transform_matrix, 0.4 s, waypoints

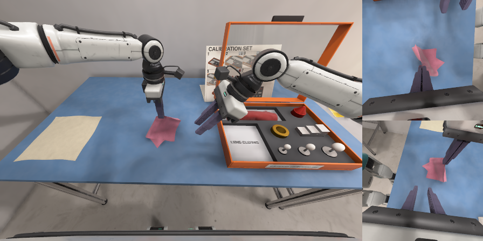R 427 -67 136, 1 50 -86, 100 -2 0, 34. L 521 87 102, -1 0 -100, -100 2 1, 2. Base. Head 0 48. Camera 149 0 477, 67 0 -74, 0 -100 0
right matrix: 0.015 1.000 0.010 0.427 0.864 -0.018 0.503 -0.067 0.503 0.001 -0.864 0.136; gripper: 0.034
left matrix: -0.017 -1.000 -0.006 0.521 -1.000 0.017 0.000 0.087 0.000 0.006 -1.000 0.102; gripper: 0.002
base: 0.000 0.000 0.000
head: -0.001 0.836

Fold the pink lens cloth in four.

right matrix: 0.017 1.000 0.009 0.421 0.943 -0.019 0.334 -0.080 0.334 0.003 -0.943 0.131
left matrix: -0.018 -1.000 0.000 0.558 -1.000 0.018 0.000 0.086 0.000 0.000 -1.000 0.064; gripper: 0.000
